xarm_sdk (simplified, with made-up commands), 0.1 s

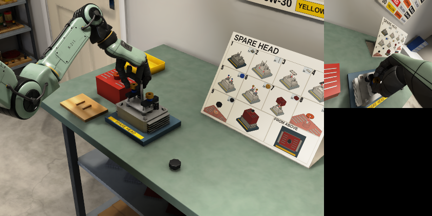R 725 21 142, 0 0 -100, 56 -83 0, 17, tips 19 38 148, 31 75 150, 8 74 150, -14 51 68. Base. Camera -167 -759 785, 68 51 -53, 59 -80 0
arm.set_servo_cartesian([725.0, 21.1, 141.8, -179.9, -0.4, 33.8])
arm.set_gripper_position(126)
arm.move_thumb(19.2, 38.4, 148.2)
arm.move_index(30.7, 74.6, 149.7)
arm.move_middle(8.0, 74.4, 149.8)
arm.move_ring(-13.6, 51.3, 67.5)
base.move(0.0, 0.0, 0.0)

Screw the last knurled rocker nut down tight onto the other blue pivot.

arm.set_servo_cartesian([724.9, 21.1, 142.7, -179.8, 0.1, 36.3])
arm.set_gripper_position(129)
arm.move_thumb(19.2, 37.4, 148.2)
arm.move_index(30.7, 75.5, 149.7)
arm.move_middle(8.0, 75.4, 149.8)
arm.move_ring(-13.6, 51.7, 68.3)
